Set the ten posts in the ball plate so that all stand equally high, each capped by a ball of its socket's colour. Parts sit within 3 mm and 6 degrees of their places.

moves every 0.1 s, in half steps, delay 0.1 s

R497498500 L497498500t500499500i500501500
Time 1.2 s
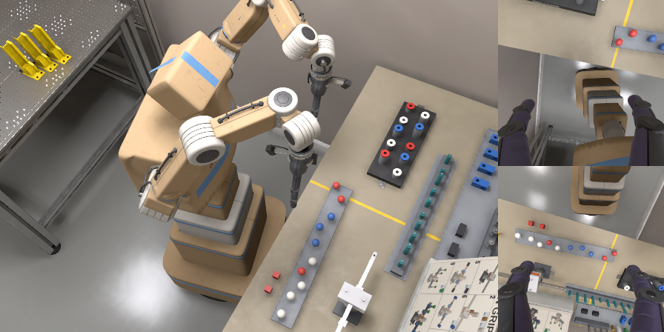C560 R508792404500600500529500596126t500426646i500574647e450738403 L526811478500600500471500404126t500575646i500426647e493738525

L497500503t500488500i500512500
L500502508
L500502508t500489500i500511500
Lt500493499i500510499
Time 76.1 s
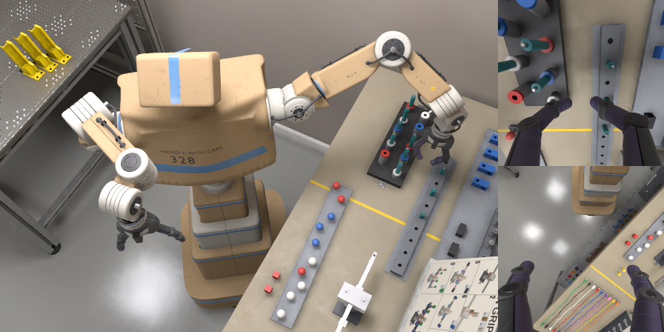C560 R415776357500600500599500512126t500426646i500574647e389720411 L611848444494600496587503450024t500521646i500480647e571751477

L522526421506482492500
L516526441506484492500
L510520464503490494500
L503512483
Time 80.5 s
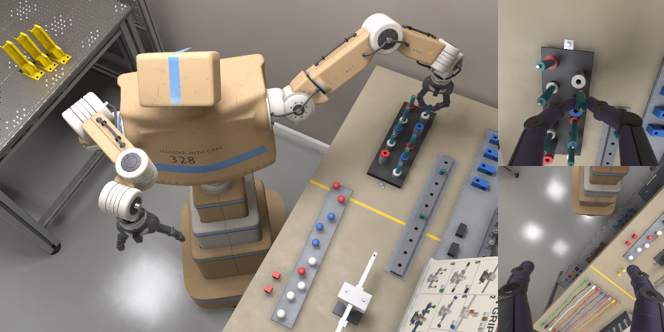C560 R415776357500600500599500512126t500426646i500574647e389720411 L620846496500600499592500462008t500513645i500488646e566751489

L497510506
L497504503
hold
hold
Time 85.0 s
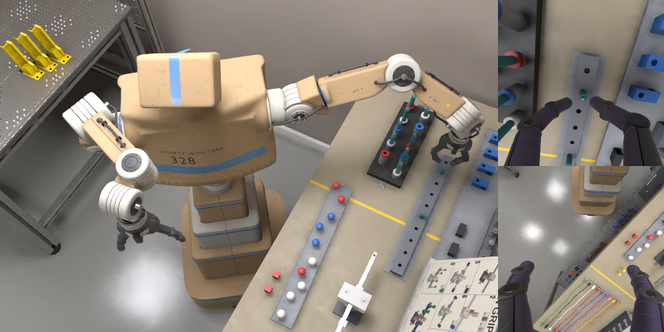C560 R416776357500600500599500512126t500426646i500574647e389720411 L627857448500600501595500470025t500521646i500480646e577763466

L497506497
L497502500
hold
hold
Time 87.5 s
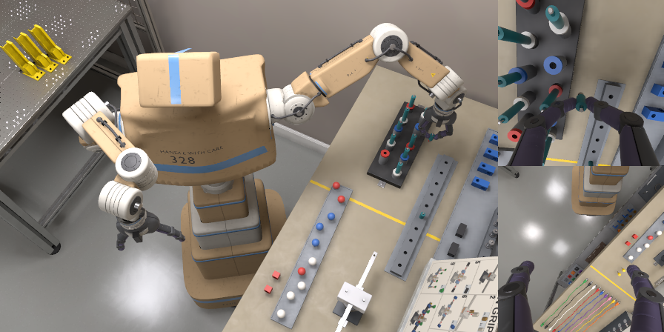C560 R415776357500600500599500512126t500426646i500574647e389720411 L617849475501600500595499470008t500513645i500488646e566749486

L477490554
L486498529
L494502514
L497502506
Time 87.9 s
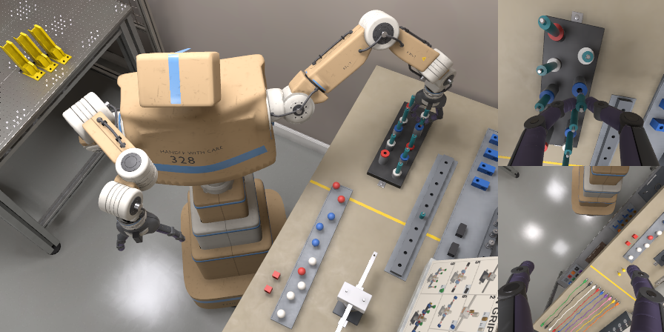C560 R415776357500600500599500512126t500426646i500574647e389721411 L613848484501600500595499470008t500513645i500488646e563747490

hold
hold
hold
L497500500
L497504500
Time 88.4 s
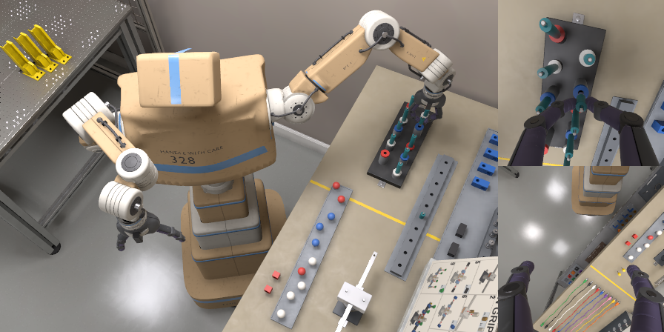C560 R415776357500600500599500512126t500426646i500574647e389720411 L613849485500600500595500470008t500513645i500488646e563748490

L497506500
L499506501
L499506501
L499506501
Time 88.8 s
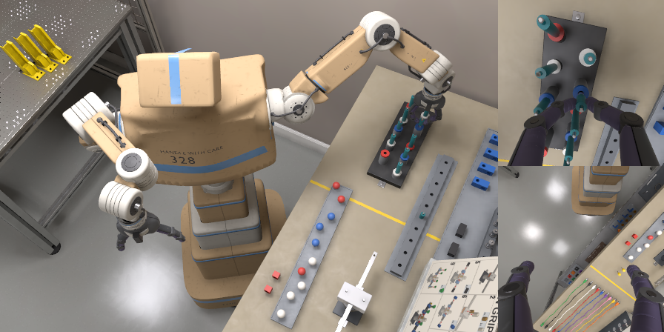C560 R415776357500600500599500512126t500426646i500574647e389720411 L613850484500600500595500470008t500513645i500488646e564748490

L497506503
L497506503
L499508501
L499508501
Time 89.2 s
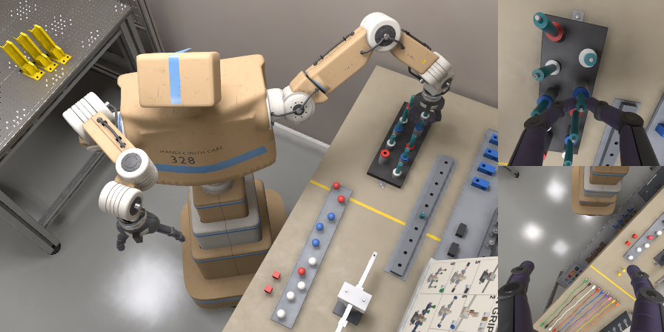C560 R415776357500600500599500512126t500426646i500574647e389720411 L613852484500600500595500470008t500513645i500488646e564750490

L497504500
L496500501
hold
hold
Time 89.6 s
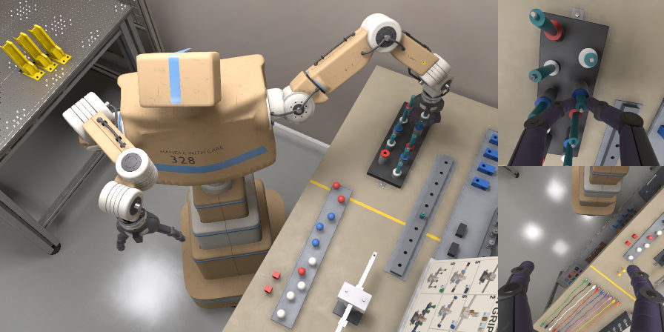C560 R415776357500600500599500512126t500426646i500574647e389720411 L613854484500600500595500470008t500513645i500488646e565751490

L499498501
Lt500490496i500516493
L499500501t500501500i500501500
Lt500502500i500498500
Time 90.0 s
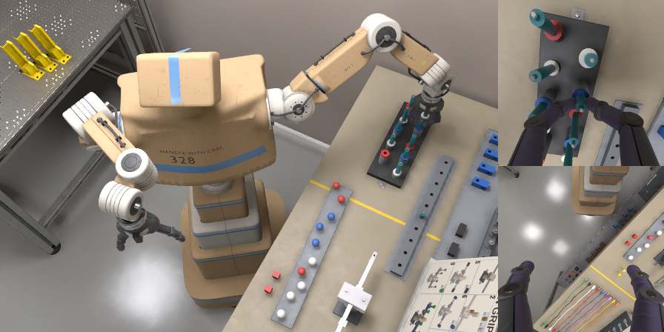C560 R415776357500600500599500512126t500426646i500574647e389720411 L613854484500600500595500470008t500513645i500488646e565751490

L499496501t500504500i500496500
L499488501t500504500i500496500
L497474503
L495458494t500501500
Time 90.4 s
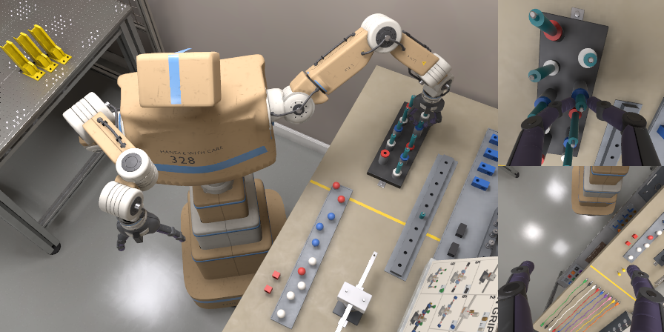C560 R416776357500600500599500512126t500426646i500574647e389721411 L613853484500600500595500470016t500517645i500484646e565750490

L492442480t500501501i500497500
L491450456t500502501
L490470428
L489494406e518506472
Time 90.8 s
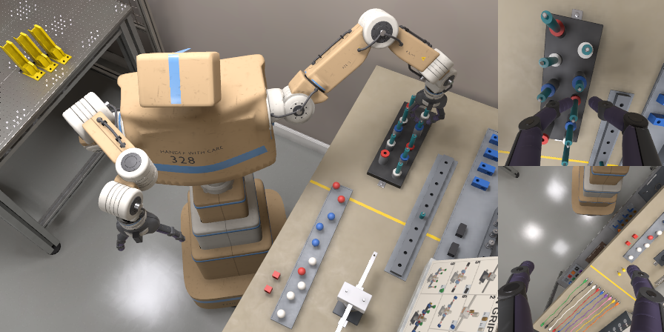C560 R415776357500600500599500512126t500426646i500574647e389720411 L612844480501600500595499470021t500519646i500481646e562744488

L488510402t500501500
L488514399
L485516399
L485516399
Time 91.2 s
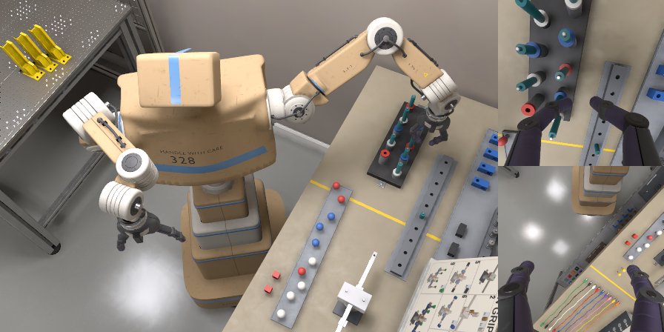C560 R416776357500600500599500512126t500426646i500574647e389720411 L610845458500600501595500470024t500520646i500480646e566746482

L486516398
L486516398
L486516395
L486516398
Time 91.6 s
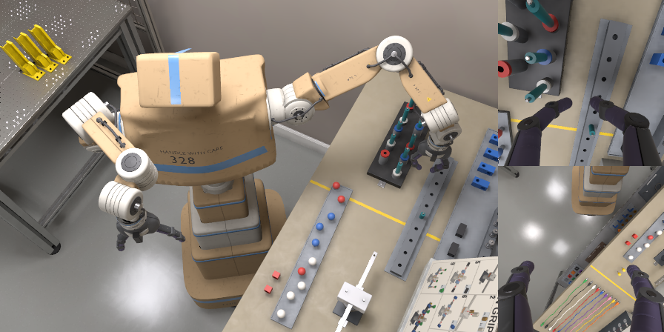C560 R415776357500600500599500512126t500426646i500574647e389720411 L608849436500600501595500470024t500521646i500480646e572752470

L486516401
L487520410
L488526429
L492526450497500500500
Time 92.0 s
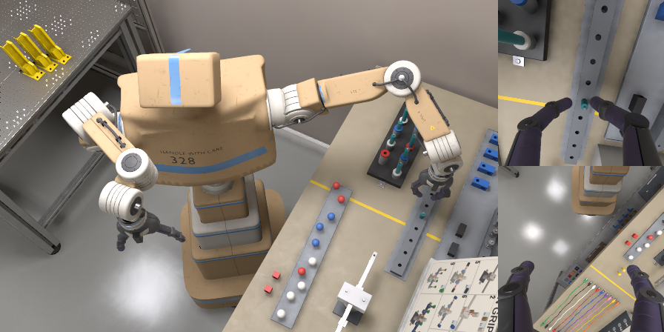C560 R416776357500600500599500512126t500426646i500574647e389720412 L606854415500600501595500470024t500521646i500480646e576759455

L495518474
L495510491
L496504498
L497500500
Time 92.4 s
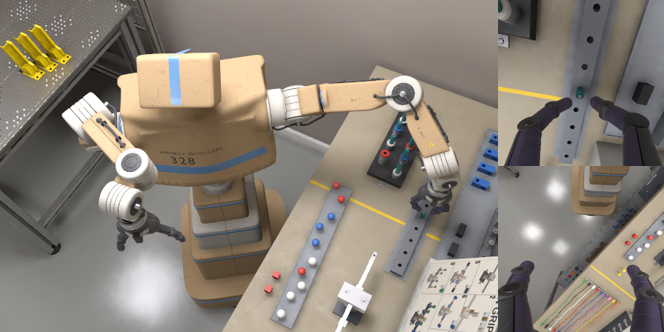C560 R416776357500600500599500512126t500426646i500574647e389720412 L605859408500600501596500470024t500521646i500480646e576762448

hold
hold
hold
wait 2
L497496506
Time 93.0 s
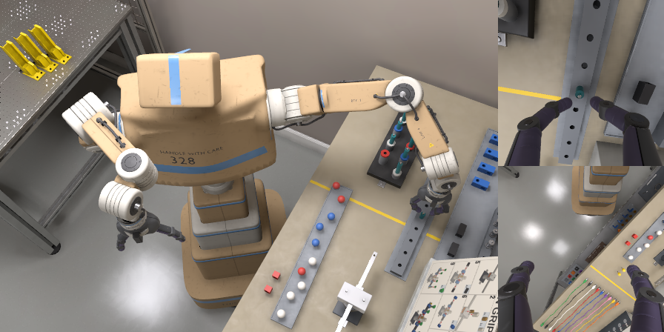C560 R415776357500600500599500512126t500426646i500574647e389720412 L605859407500600500595500470024t500521646i500480646e576762448

hold
hold
hold
L496512504
L497528506
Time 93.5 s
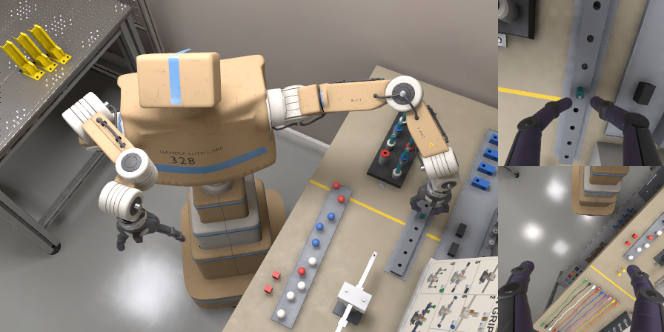C560 R415776357500600500599500512126t500426646i500574647e389720412 L605859408500600500595500470024t500521646i500480646e576762448

L498532504
L497526503t500496500i500505500
L497516503
L496506501t500496500
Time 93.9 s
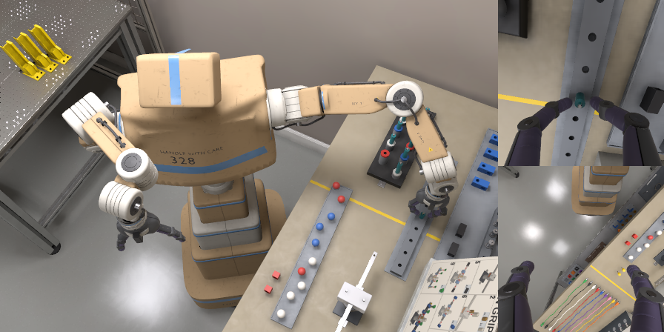C560 R416776357500600500599500512126t500426646i500574647e389720412 L605866408500600500595500470023t500520646i500481646e577766447

Lt500496500i500505500
Lt500496500i500505500
L498496504t500496500i500505500
L498494504t500497499i500505498
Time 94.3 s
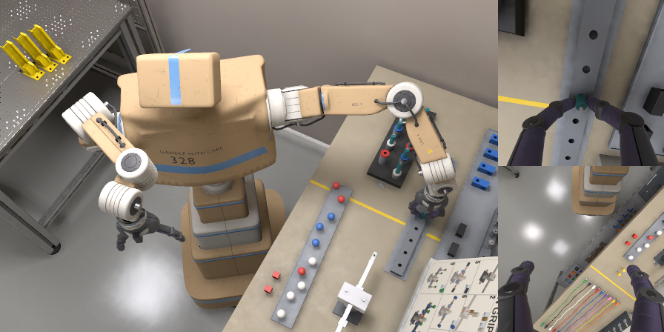C560 R415776357500600500599500512126t500426646i500574647e389720412 L605867408500600500595500470012t500515646i500486647e577767447

L497482503t500490495i500517492
L496464504t500482491i500528485
L491438517t500480490i500530483
L485422533
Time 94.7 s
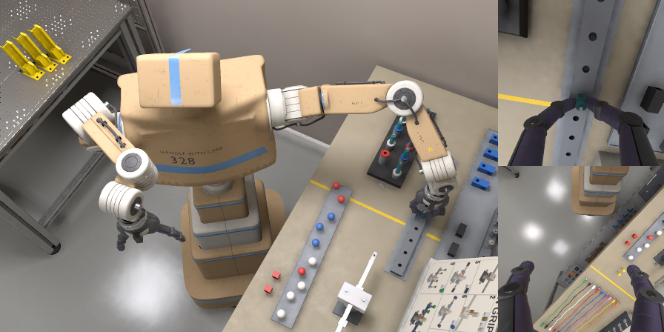C560 R416776357500600500599500512126t500426646i500574647e389720412 L605864408500600500595500470009t500513645i500487646e577765448

L474424554e490452559
L465440574t500480490e482444569
L459450591e475446578
L456454596
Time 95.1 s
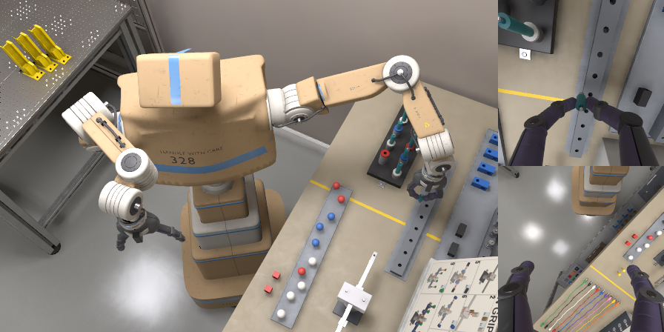C560 R415776357500600500599500512126t500426646i500574647e389720411 L600850418501600499595499470008t500513645i500488646e575755462

L454454600
L454454600e452458583
L453458599e448466579
L455460595
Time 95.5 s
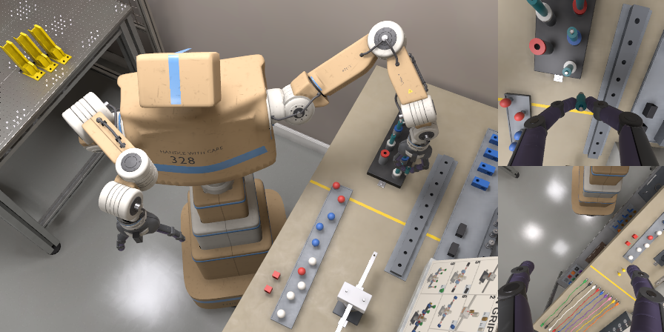C560 R415776357500600500599500512126t500426646i500574647e389720411 L591841438501600499595499470008t500513645i500488646e566745481

L459480588
L465506577
L476534553
L485552531
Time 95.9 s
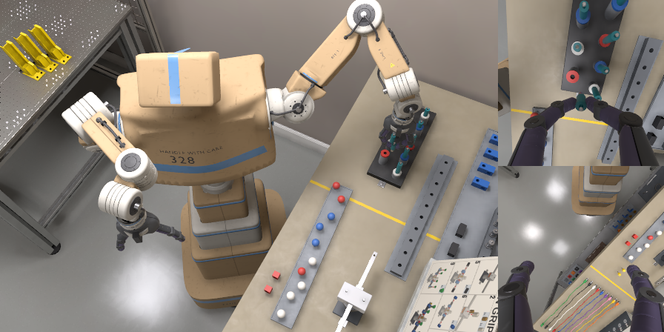C560 R415776357500600500599500512126t500426646i500574647e389720411 L583838456501600499595499470008t500513645i500488646e554740496

L491548514
L496528507
L496512504
L497504503
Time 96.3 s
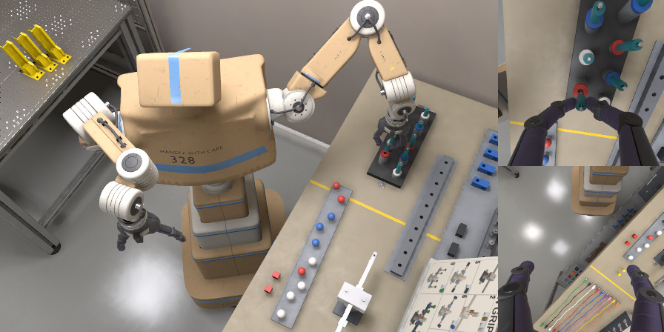C560 R416776357500600500599500512126t500426646i500574647e389720411 L581848460500600500595500470008t500513645i500488646e556745498

hold
hold
hold
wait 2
L497498500
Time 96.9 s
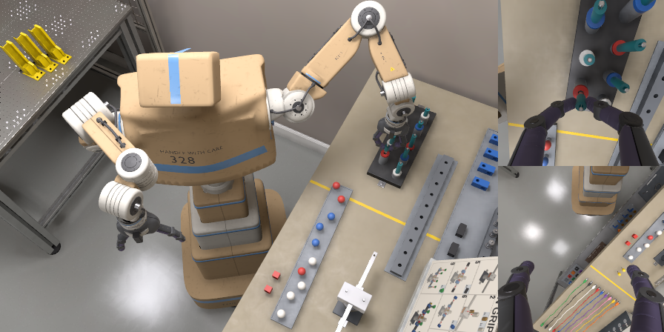C560 R415776357500600500599500512126t500426646i500574647e389720411 L581849460500600500595500470008t500513645i500488646e557745498

hold
hold
L499496501
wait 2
L497500503
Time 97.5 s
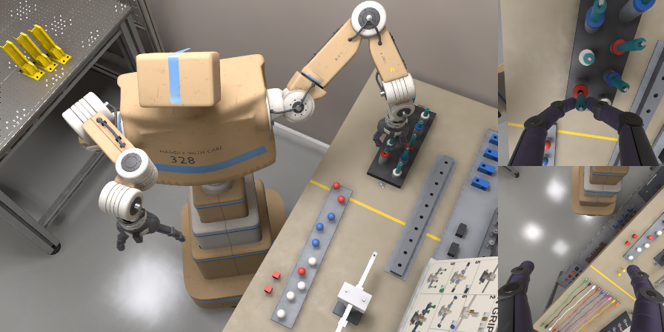C560 R415776357500600500599500512126t500426646i500574647e389720411 L581849460500600500595500470008t500513645i500488646e557745497

L497504503
L499506501
L499506501
L497506500
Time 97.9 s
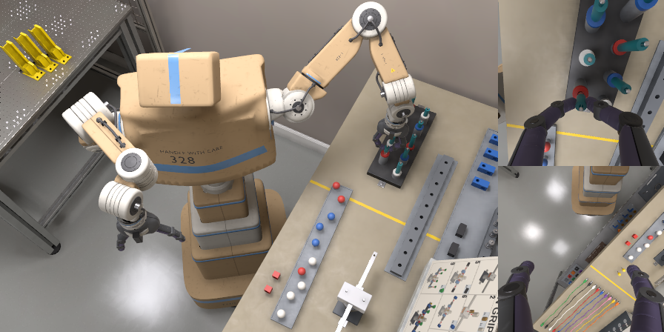C560 R415776357500600500599500512126t500426646i500574647e389720411 L581850460500600500595500470008t500513645i500488646e558746497

L496506501
L499508501
L499508501
L499506501
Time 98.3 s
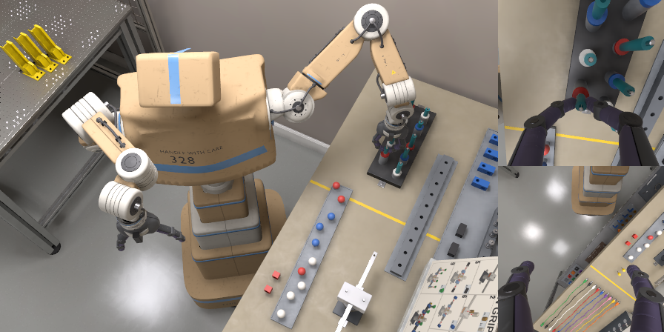C560 R415776357500600500599500512126t500426646i500574647e389720411 L581852460500600500595500470008t500513645i500488646e559747497

L499504501
hold
hold
L499500501t500484493i500526487
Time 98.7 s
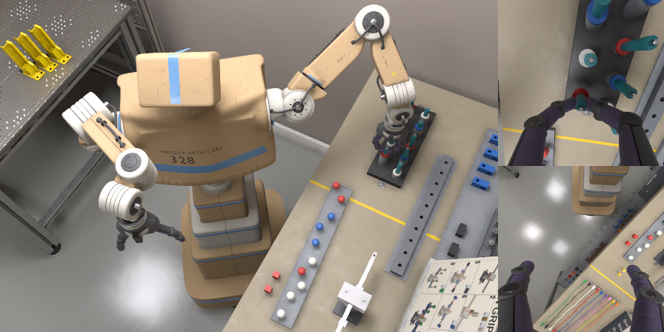C560 R415776357500600500599500512126t500426646i500574647e389720411 L581853460500600500595500470008t500513645i500488646e559748497

Lt500493497i500511495
L499496501t500501500i500499500
L497492503t500503500i500497500
L496480501t500505500i500496500
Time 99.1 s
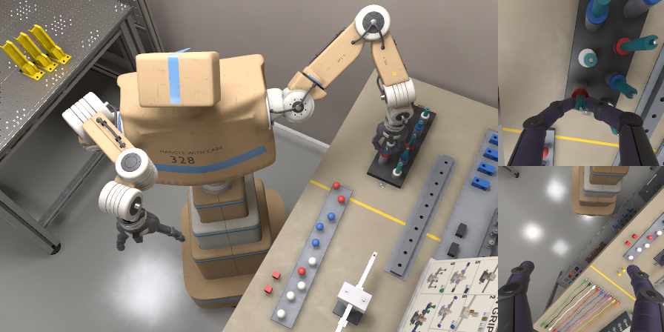C560 R415776357500600500599500512126t500426646i500574647e389720411 L581854460500600500595500470011t500514645i500486646e560748497

L494470497t500502500i500498500
L488466473494498500500t500506500i500494500
L478470444490494501500t500508500i500491500
L471476420490494501500
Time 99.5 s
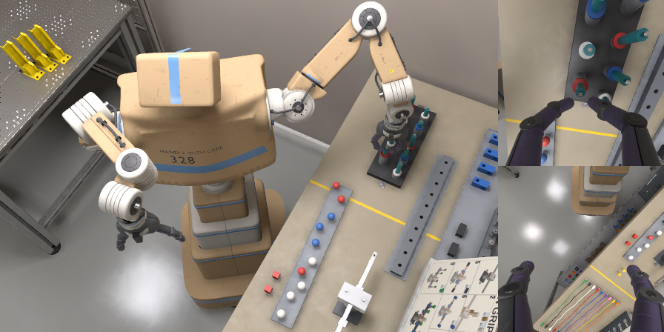C560 R415776357500600500599500512126t500426646i500574647e389720411 L580848456500600497596499471021t500519645i500482646e558746497

L468482407489494502500
L465484401487492501500
L463484403487492501500t500501501
L465484401486494502500
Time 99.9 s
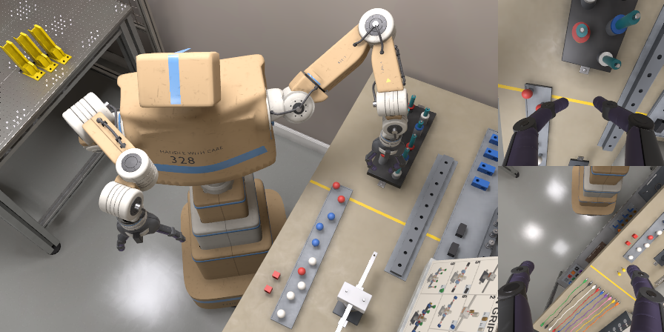C560 R416776357500600500599500512126t500426646i500574647e389720411 L573845435500599490597498477033t500525645i500475646e563747491

L465486404486494502500
L466486403487492501500
L465484401487492501500e540546435
L463484403487494504500
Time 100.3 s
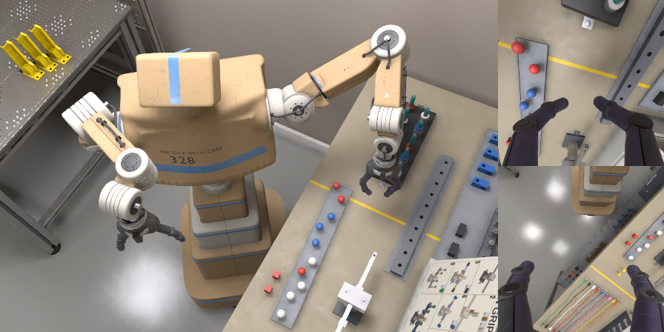C560 R415776357500600500599500512126t500426646i500574647e389720411 L567842414500598481598497482034t500526646i500475646e571752479

L465484404487494504500e529542426
L468484407487494501500e512510423
L468484407487494501500e497480421
L466484406487494501500
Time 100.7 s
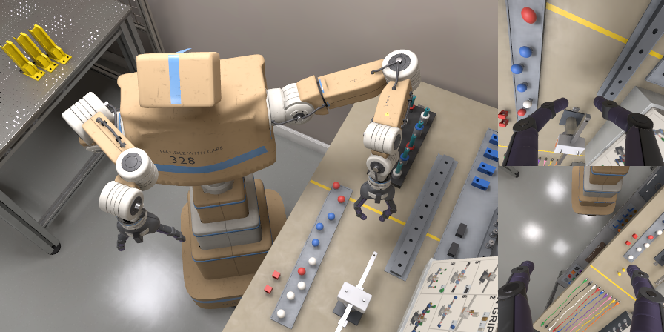C560 R416776357500600500599500512126t500426646i500574647e389720411 L560840393499596473599498487034t500526646i500475646e576759464

L463482403486494502500
L464482400484496504500
L465482404484496504500
L469488414484494504500
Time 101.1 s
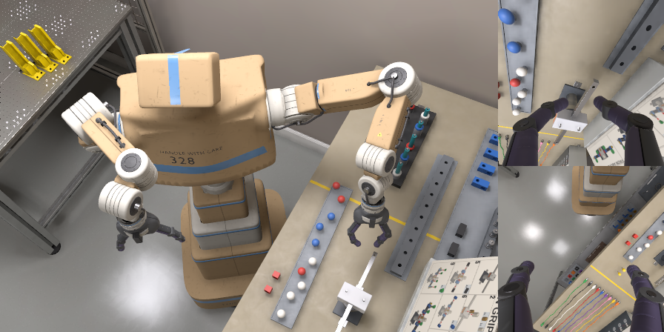C560 R415776357500600500599500512126t500426646i500574647e389720411 L553837372499594465600498492034t500526646i500475646e572751446

L473494427486494502500
L480498453489498502500
L487500474
L495500489
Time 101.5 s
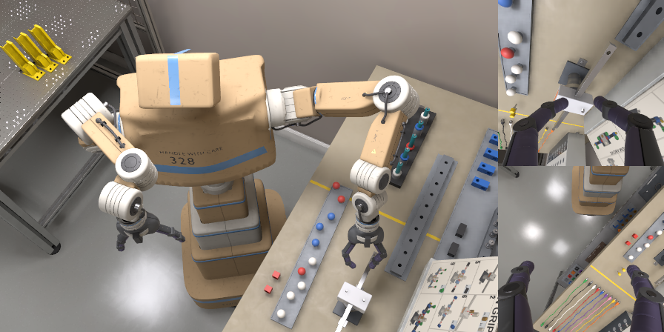C560 R415776357500600500599500512126t500426646i500574647e389720412 L548837358498591458600500496034t500526646i500475646e567748435

L499500499
L499500501
L497498503
hold
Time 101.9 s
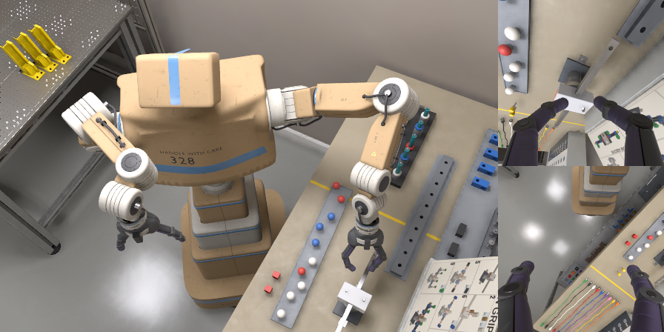C560 R416776357500600500599500512126t500426646i500574647e389720412 L548838357498591458600500495034t500526646i500475646e567749434

hold
hold
B499494492
B498482477
B497469460
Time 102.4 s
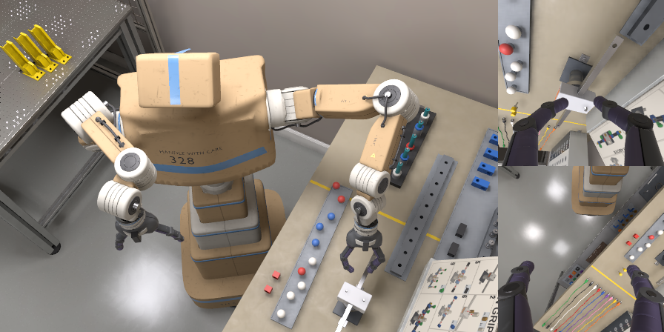C560 R413776358499600500599501510126t500426646i500574647e387720412 L546838356497591458600501494034t500526646i500475646e565749433

B495459446
B494454439
B494455440
B495461448
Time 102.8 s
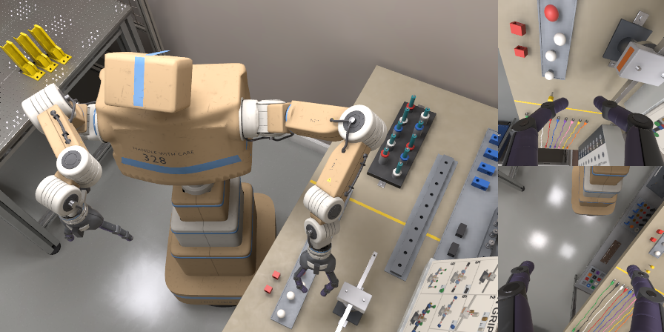C560 R378776363500600500600500494126t500426646i500574647e365720420 L509838340491591459597500478034t500526646i500475646e544748415

B497473464
B498486482
hold
hold
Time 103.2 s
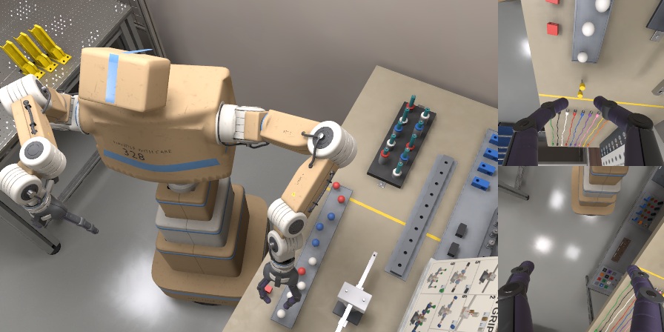C560 R361776369500600500599500485126t500426646i500574647e350720429 L489838335487591460595500469034t500526646i500475646e527749404

hold
hold
hold
hold
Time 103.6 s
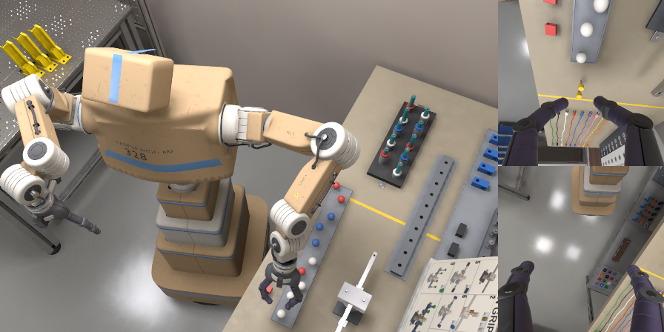C560 R361776369500600500599500485126t500426646i500574647e350720429 L490838335487591460595500469034t500526646i500475646e527749403

hold
hold
hold
hold
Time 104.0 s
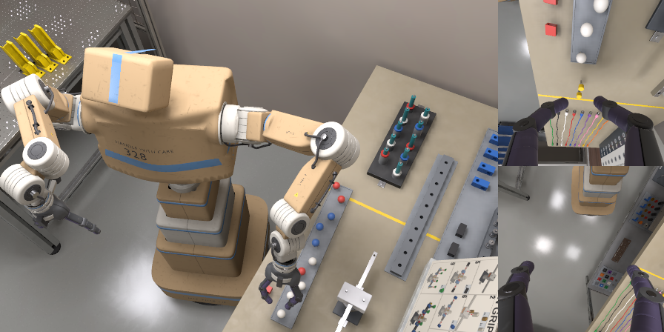C560 R362776369500600500599500485126t500426646i500574647e350720429 L490838335487591460595500469034t500526646i500475646e527749404

L497510503
L498530504
L500558503
L499578501
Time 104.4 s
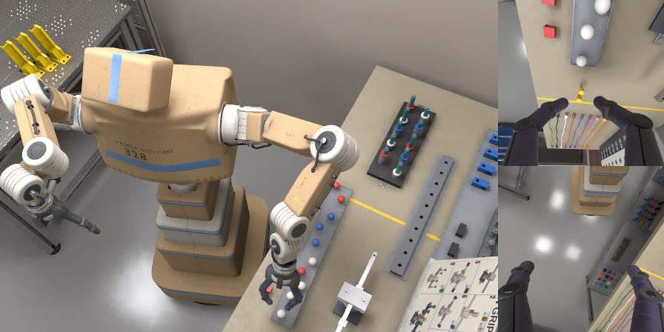C560 R361776369500600500599500485126t500426646i500574647e350720429 L490843335487591460595500469034t500526646i500475646e527750402

L500582503
L500570503
L498548504
L498524504
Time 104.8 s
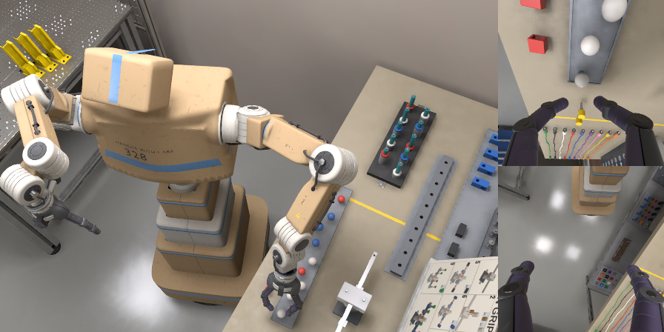C560 R362776369500600500599500486126t500426646i500574647e350720429 L490860335487591460595500469034t500526646i500475646e526760395

L498510504
L499504501
L499500501
hold
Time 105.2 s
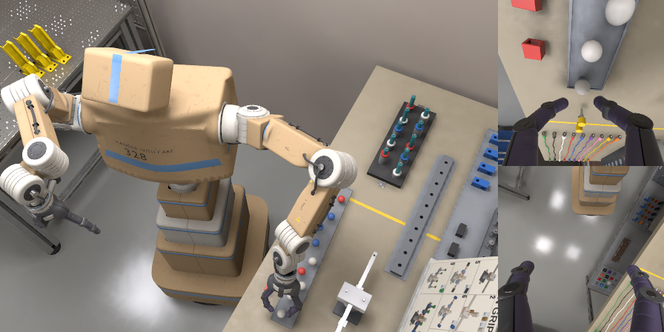C560 R361776369500600500599500485126t500426646i500574647e350720429 L490862335487591460595500469034t500526646i500475646e526761395

hold
L504510504500498500500
L505522506
L504528504
L500522503t500494500i500504500
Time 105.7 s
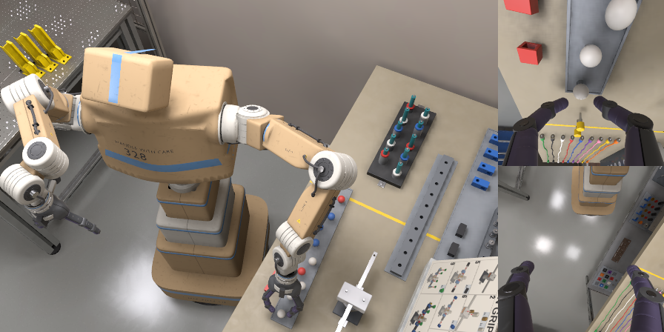C560 R361776369500600500599500485126t500426646i500574647e350720429 L491865335487591460595500470034t500526646i500475646e526763394

L500514503
Lt500494500i500504500
L498500504t500494500i500504500
Lt500494500i500504500
